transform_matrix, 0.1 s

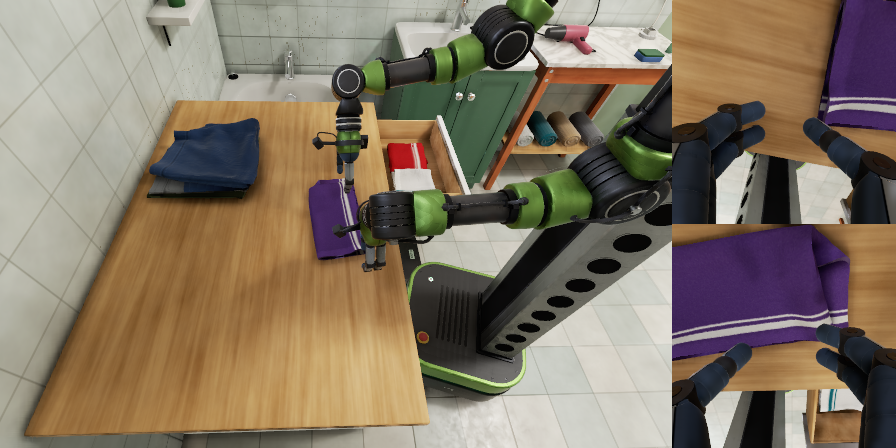R 521 60 931, 0 0 -100, 37 -93 0, 55, tips 0 -37 145, 12 35 147, -12 35 147. L 412 265 912, 0 0 -100, 45 -89 0, 32, tips 0 25 145, 12 -24 147, -12 -24 146. Base. Camera 380 705 1564, 15 -60 -78, -96 -28 3
right matrix: 0.928 0.372 -0.002 0.521 0.372 -0.928 -0.004 0.060 -0.003 0.003 -1.000 0.931; gripper: 0.055; thumb: 0.000 -0.037 0.145; index: 0.012 0.035 0.147; middle: -0.012 0.035 0.147
left matrix: 0.892 0.452 0.001 0.412 0.452 -0.892 -0.003 0.265 0.000 0.003 -1.000 0.912; gripper: 0.032; thumb: 0.000 0.025 0.145; index: 0.012 -0.024 0.147; middle: -0.012 -0.024 0.146
base: 0.000 0.000 0.000

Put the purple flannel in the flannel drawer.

right matrix: 0.923 0.385 0.006 0.521 0.385 -0.923 -0.001 0.083 0.005 0.003 -1.000 0.931; gripper: 0.056; index: 0.012 0.036 0.147; middle: -0.012 0.036 0.147
left matrix: 0.906 0.424 -0.003 0.412 0.424 -0.906 0.001 0.291 -0.002 -0.002 -1.000 0.929; thumb: 0.000 0.026 0.145; index: 0.012 -0.025 0.147; middle: -0.012 -0.023 0.147
